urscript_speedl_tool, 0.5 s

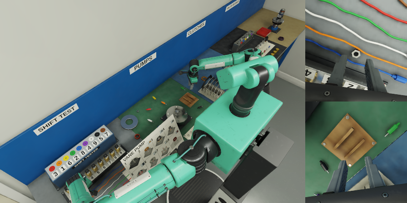R 272 1133 1087, 0 100 0, -17 0 99, 32. L -403 1218 318, -1 100 -1, -51 -1 -86, 32. Base. Camera 1273, -2 77 64, 100 2 0

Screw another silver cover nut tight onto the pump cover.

speedl(in_tool([0.000, 0.000, 0.000, 0.00, 0.00, 0.00]), a=5) # right
rq_move(182) # right
speedl(in_tool([-0.003, -0.002, 0.060, -0.01, 0.01, -0.64]), a=5) # left
rq_move(180) # left
set_base([0.000, 0.000, 0.000])
